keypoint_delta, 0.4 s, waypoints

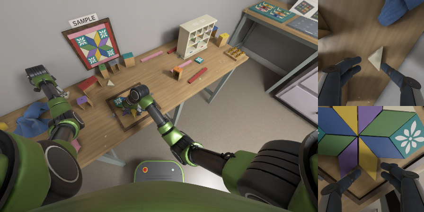R -166 716 361, 0 100 1, 100 0 -1, 44, tips 0 -31 145, 12 30 147, -12 30 147. L -675 684 496, 0 100 -1, -81 1 58, 44, tips 0 31 146, 12 -30 146, -12 -30 147. Base. Head 0 60. Camera 747, 0 87 50, 100 0 0

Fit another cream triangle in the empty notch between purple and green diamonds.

R521471502496500496504499508t500500500i500500500m500500500 L488520513500500501499500501t500499500i500500500m500500500 B500500500 E501500
